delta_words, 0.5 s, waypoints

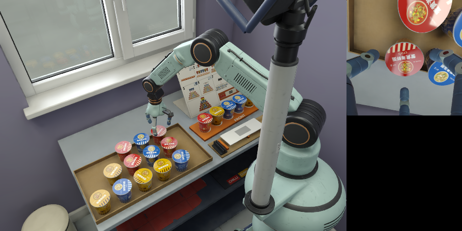R -113 897 988, 0 100 1, -94 0 -34, 91, tips 0 -53 147, 47 27 146, -46 27 146. Base. Camera 1014, -3 65 76, 100 4 0

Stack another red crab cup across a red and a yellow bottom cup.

R down 47 away 1 tipaway 0 open 1t500500500i500500500m500500500
